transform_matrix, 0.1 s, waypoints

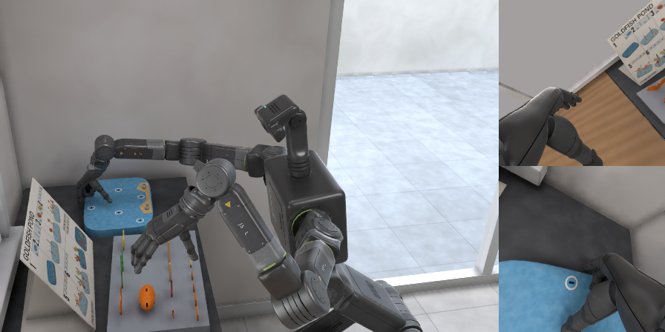R 663 -441 44, -23 8 -97, 91 -33 -25, 72, tips 15 -12 123, 15 106 124, 6 44 75, -10 40 66, -21 39 60. L 455 380 372, 0 0 -100, -100 0 0, 96, tips 15 12 123, 21 -106 124, 4 -106 125, -13 -107 122, -28 -104 102. Base. Camera 500 1346 1089, -20 -87 -46, -98 20 3
right matrix: 0.339 0.911 -0.234 0.663 0.941 -0.329 0.080 -0.441 -0.004 -0.248 -0.969 0.044; gripper: 0.072; thumb: 0.015 -0.012 0.123; index: 0.015 0.106 0.124; middle: 0.006 0.044 0.075; ring: -0.010 0.040 0.066; little: -0.021 0.039 0.060
left matrix: 0.002 -1.000 -0.003 0.455 -1.000 -0.002 -0.001 0.380 0.001 0.003 -1.000 0.372; gripper: 0.096; thumb: 0.015 0.012 0.123; index: 0.021 -0.106 0.124; middle: 0.004 -0.106 0.125; ring: -0.013 -0.107 0.122; little: -0.028 -0.104 0.102
base: 0.000 0.000 0.000

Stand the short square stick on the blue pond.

right matrix: 0.331 0.916 -0.225 0.647 0.944 -0.321 0.080 -0.443 0.001 -0.239 -0.971 0.040; index: 0.016 0.106 0.124; ring: -0.010 0.039 0.068
left matrix: 0.002 -1.000 -0.002 0.456 -1.000 -0.002 -0.001 0.380 0.001 0.002 -1.000 0.371
